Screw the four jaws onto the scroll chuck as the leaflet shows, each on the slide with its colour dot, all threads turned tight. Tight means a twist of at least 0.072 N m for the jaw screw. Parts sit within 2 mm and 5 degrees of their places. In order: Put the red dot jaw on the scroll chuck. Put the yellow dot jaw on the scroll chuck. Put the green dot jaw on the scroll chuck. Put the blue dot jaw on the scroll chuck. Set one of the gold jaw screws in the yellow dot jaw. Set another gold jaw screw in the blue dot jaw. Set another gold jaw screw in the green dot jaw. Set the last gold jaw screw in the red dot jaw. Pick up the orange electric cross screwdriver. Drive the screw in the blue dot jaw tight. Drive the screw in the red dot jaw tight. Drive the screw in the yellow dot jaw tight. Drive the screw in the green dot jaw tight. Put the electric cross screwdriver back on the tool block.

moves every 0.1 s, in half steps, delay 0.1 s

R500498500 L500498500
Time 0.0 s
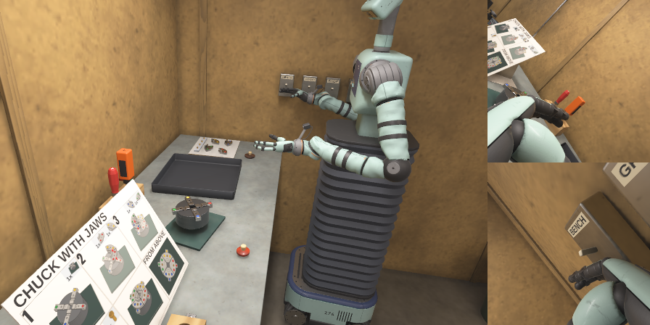C525 R559592666410499456456488589081t513490603i518589604m503590605e678615656 L526612542420497560560494580081t513510603i518411604m503411605e632611491

B500504501
B501513502
B501526504
B501538507
B502548509
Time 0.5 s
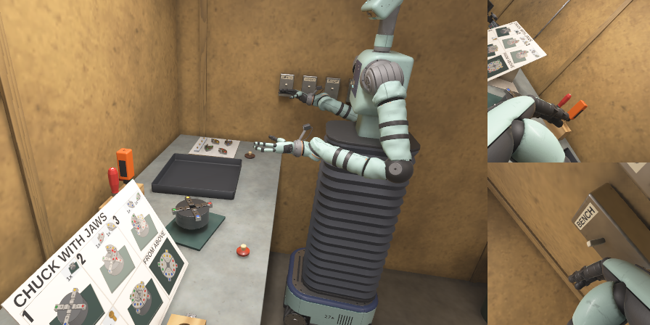C525 R556592656411499454455489589081t513490603i518589604m503590605e674615646 L524611532419498559559495580081t513510603i518411604m503411605e631611481

B503555509
B503560510
B502561511
B502558510
B502553509
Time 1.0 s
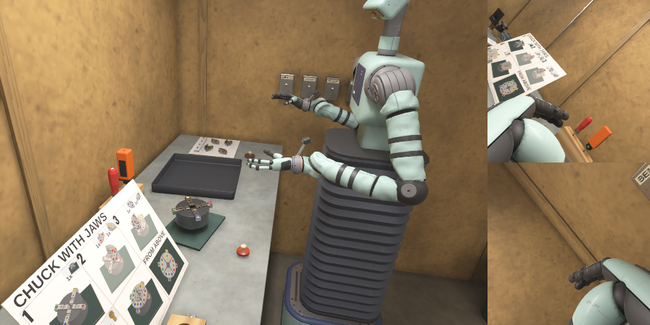C525 R544591620413499451452488587081t513490603i518589604m503590605e664615616 L518612494417497556556494583081t513510603i518411604m503411605e627611449

B502546508
B501536506
B501524504
B501511502
hold
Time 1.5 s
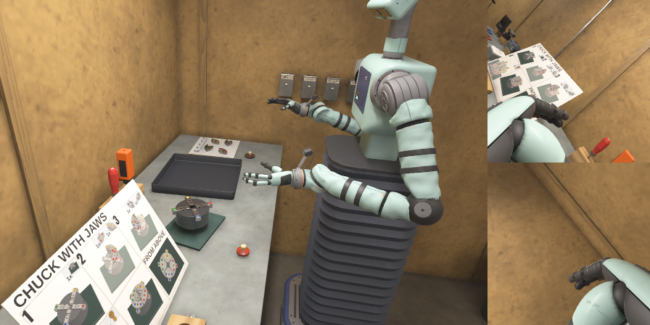C525 R540591600414499449450488586081t513490603i518589604m503590605e659615601 L516612474416497554554494584081t513510603i518411604m503411605e626611433

hold
hold
hold
hold
hold
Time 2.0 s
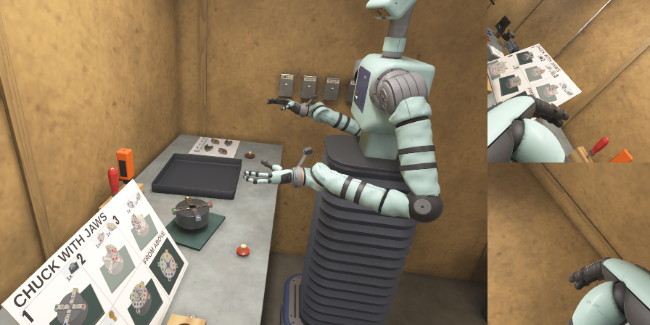C525 R540592602414499449450488586081t513490603i518589604m503590605e659615600 L516612476416497554554494584081t513510603i518411604m503411605e626611433

R498498500
hold
hold
hold
R500502500 L500502500
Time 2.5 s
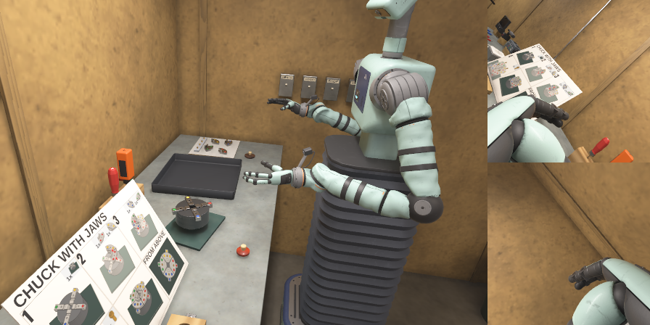C525 R540592602414499449450488586081t513490603i518589604m503590605e659615600 L516612476416497554554494584081t513510603i518411604m503411605e626611433

R498510498e500514490 L500512498e494508492
R498520498e498528486 L498522500e490518486
R498532500e498538490 L498530500e492532488
R498538502e500542490 L498536500e494536490
R500546502e500542488 L498546502e494538492
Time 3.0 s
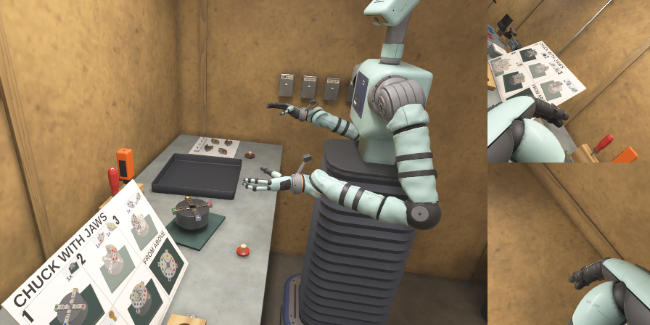C525 R540599602414499449450488586081t513490603i518589604m503590605e659622597 L516620475416498554554494584081t513510603i518411604m503411605e624617431

R500550502e502540490 L500548502e494538494
R500544502e500540492 L500542500e496538494
R500540500500500498500e500540494 L500540500500500498500e496538496
R500540500e500538496 L500540500e496538496
R498536500e498538496 L500536500e496536496
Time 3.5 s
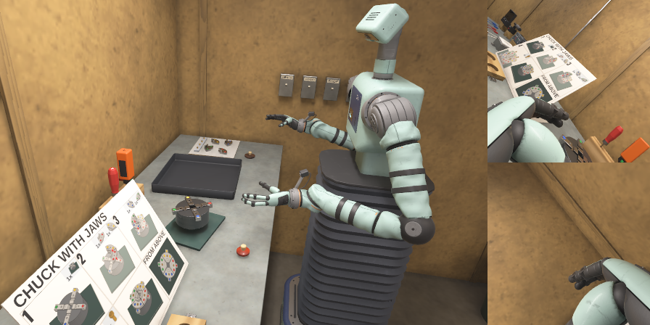C525 R540613602414500449450489586081t513490603i518589604m503590605e659633595 L516633475416498554554493584081t513510603i518411604m503411605e623628429

R498536500e498538496 L500536502e496536496
R500538500e500536496 L500540502e496536496
R500538502e500536496 L500538500e496536496
R500538502e500536496 L500538500e496536496
R500536500e500536496 L500536500e496536496
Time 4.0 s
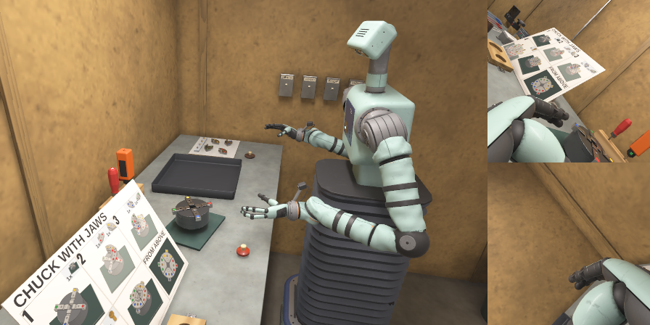C525 R539624602414500449450489586081t513490603i518589604m503590605e659644594 L516644476416498554554493584081t513510603i518411604m503411605e622638428

R500536500e500536498 L500536500e496536496
R500538500e500536498 L500538500e496536498
R500538500e500536498 L500538502e496536498
R500540502e500534498 L500536502e496536496
R498548502500500496500e500534498 L500536500e498536496
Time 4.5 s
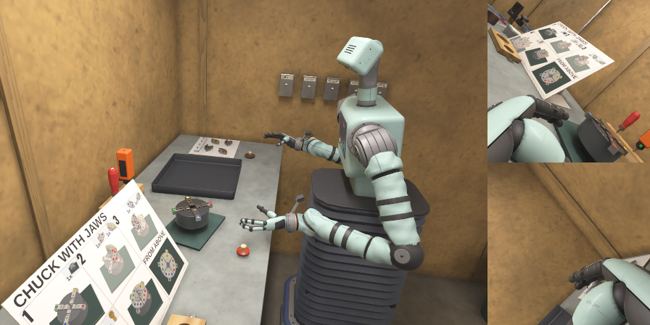C525 R539636602414500449450489586081t513490603i518589604m503590605e659654593 L515656476416498554554493584081t513510603i518411604m503411605e621648427

R496554500498500494500e498536500 L500536500e498536496
R494560500498500494500e498536500 L502538500e496536496
R494560502500500494500e496536500 L502536500e496536496
R496554502500500494500e498536500 L500532502e496536496
R498544502e498536500 L500524502e494534494
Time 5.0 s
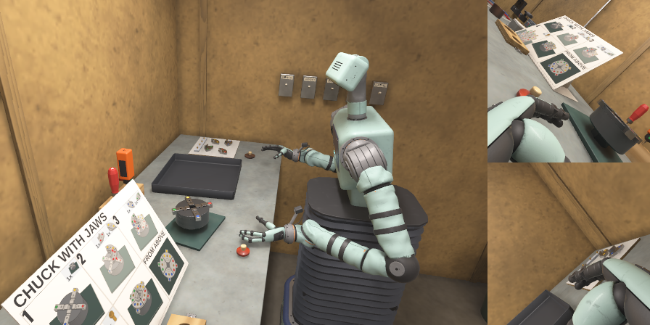C525 R538653602414505449449492586081t513490603i518589604m503590605e658664593 L515667476416498554554493584081t513510603i518411604m503411605e620658426

R498530500500500498500e498528500 L502512500500500502500e494524492
R500514500498500498500e498514500 L502504500e496512494
L502500500
R502500500
hold
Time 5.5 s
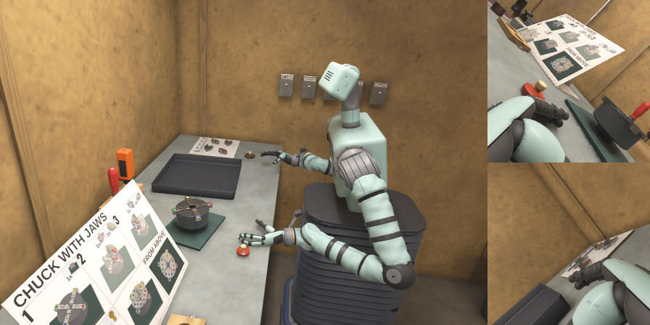C525 R537657602414505449449494586081t513490603i518589604m503590605e658668593 L516668476416498554554494584081t513510603i518411604m503411605e619661425

hold
hold
L500498500500500502500
L494488500498504506500
L486470500494512514500e492494490
L480452502486520520500e490490484
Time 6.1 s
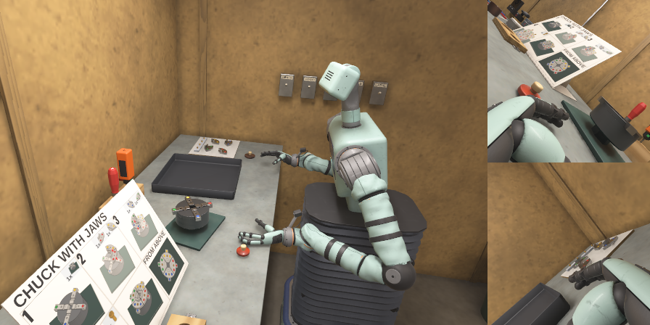C525 R537657602414506449449494586081t513490603i518589604m503590605e658668593 L514665476419495558558499581081t513510603i518411604m503411605e617660423

L478438506480528524500e482484476
L478428510474534528500e474478468
L480422516464540528500e468472464
L484424520454546526500e466466462
L488432520446546520500e462460460
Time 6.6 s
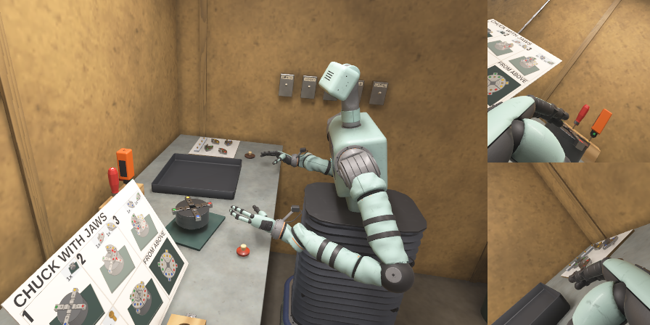C525 R537657602414506449449494586081t513490603i518589604m503590605e658668593 L509646480445500584578537551081t513510603i518411604m503410605e610654414

L488444514438542512500e458454458
L488456502428534504500e456450460
L484464484422522500500e456444462
L478464462420506496500e458438466
L470456440420490496500e460436470
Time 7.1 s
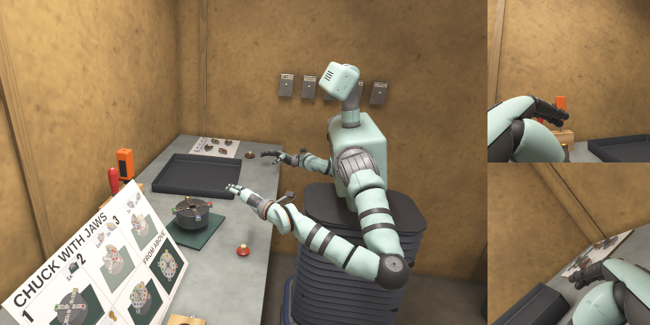C525 R537657602414506449449494586081t513490603i518589604m503590605e658668593 L504636477468557575584554495081t513510603i518411604m503410605e598638404

L468440420422474500500e462438476
L470422410430462504500e466440480
L474404408440454510500e468442484
L484390410450450518500e472446490
L496384420460450522500e476452492
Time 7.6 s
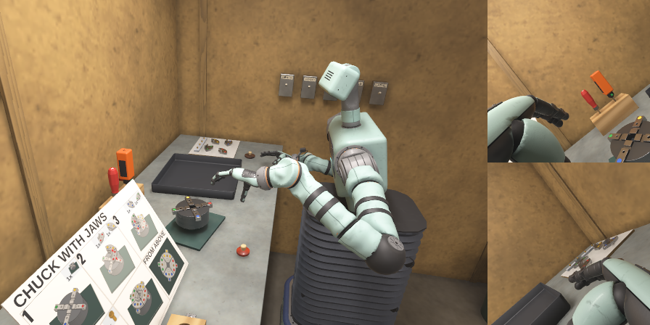C525 R537657602414506449449494586081t513490603i518589604m503590605e658667593 L495614451447584514584554492081t513510603i518411604m503410605e589622399

L508388434470454524500
L514402448478460522500
L516420462484468520500
L514444476490480514500
L510472488494490508500
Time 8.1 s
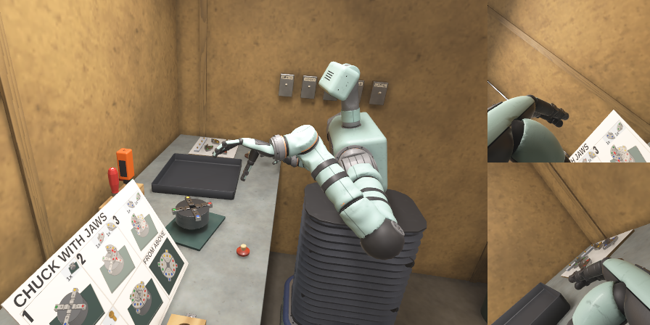C525 R537657602414506449449494586081t513490603i518589604m503590605e658668593 L498589436434572479572569507081t513510603i518411604m503410605e585612398

hold
hold
L502498502
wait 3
L504494502
hold
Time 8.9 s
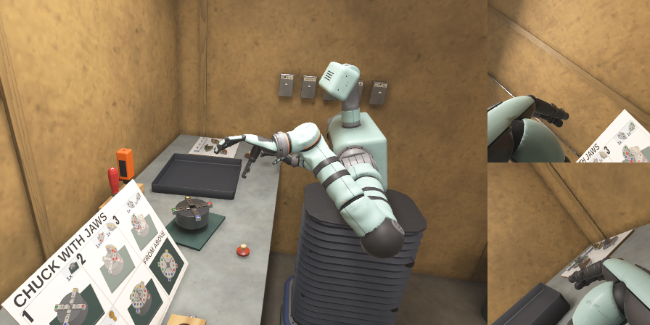C525 R537657602414506449449494586081t513490603i518589604m503590605e658668593 L498588435433571477571570508081t513510603i518411604m503410605e585612398

hold
hold
R502500502502500498500
R498504506506496496500
R494510514514492492500
R488514524522490486500 L504496504
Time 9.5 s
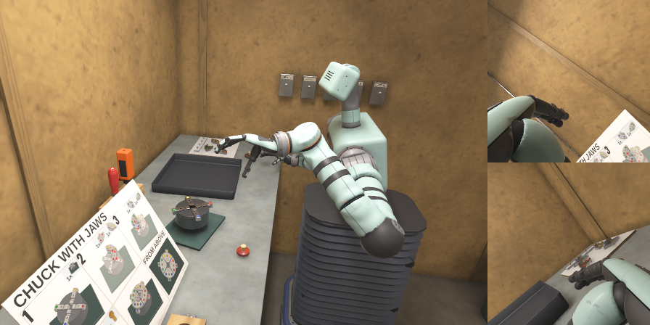C525 R536659603416512447446491584081t513490603i518589604m503590605e658668599 L498588435433571478571570508081t513510603i518411604m503410605e585612398

R484516538528490480500
R478512552538488476500
R470500564546488476500e459480618
R462482580554492476500
R458460592560496476500
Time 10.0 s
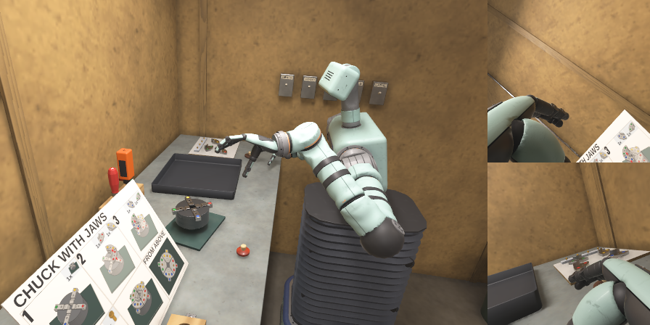C525 R529661619428550451434474570081t513490603i518589604m503590605e648662630 L498588436433571477571570507081t513510603i518411604m503410605e585612398

R454430598564500480500
R452398596566504486500
R452370586566508490500
R458350572562512496500
R470336554560514502500
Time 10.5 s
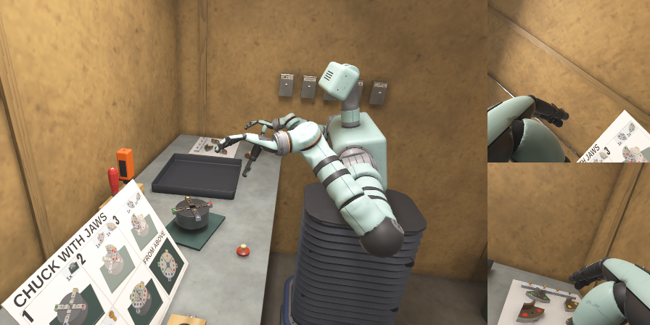C525 R516633646436577494431446548081t513490603i518589604m503590605e627635660 L498588436433571477571570507081t513510603i518411604m503410605e585612398

R480336534554516504500
R490346516546514506500
R498364502538512508500
R504392496530510508500
R506424494522508506500
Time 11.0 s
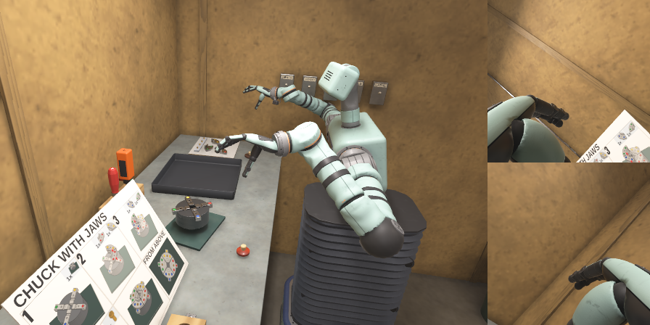C525 R513594651435569532438427530081t513490603i518589604m503590605e615610667 L498588436433571477571570508081t513510603i518411604m503410605e585612398

R502498502500500500500
hold
hold
hold
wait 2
Re486526500
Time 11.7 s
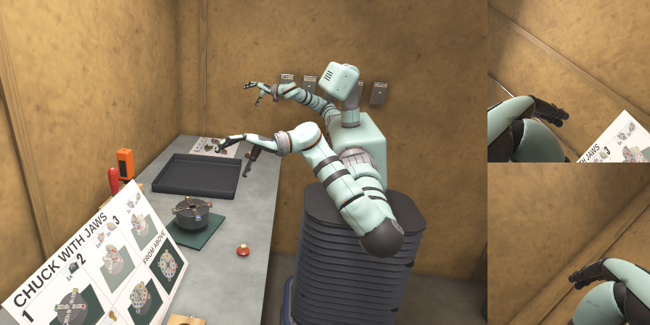C525 R513594651435569532438427530081t513490603i518589604m503590605e615610667 L498588436433571477571570507081t513510603i518411604m503410605e585612398

R504498502e472556498
Re456572492
Re446582486
Re434584476
Re428582466
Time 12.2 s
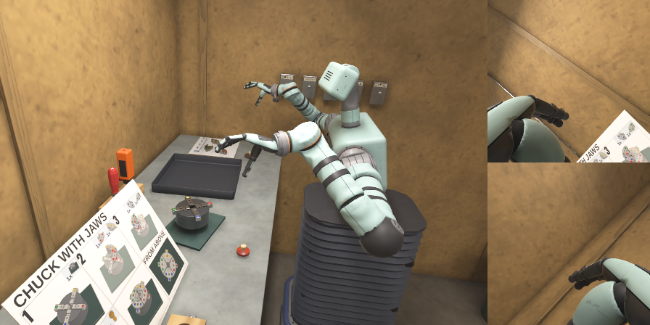C525 R513595652435569532438427530081t513490603i518589604m503590605e602630664 L498588436433571477571570507081t513510603i518411604m503410605e585612398

Re424576458
Re428564454
R502498498e456536470
hold
hold
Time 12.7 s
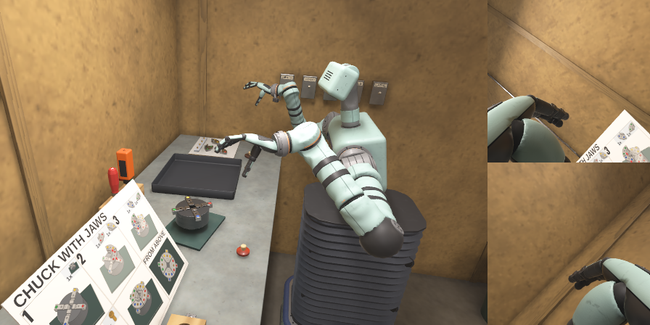C525 R513595651435569532438427530081t513490603i518589604m503590605e588643656 L498588436433571477571570507081t513510603i518411604m503410605e585612398

hold
Le480520504
Le458546510
Le452552514
Le446552520
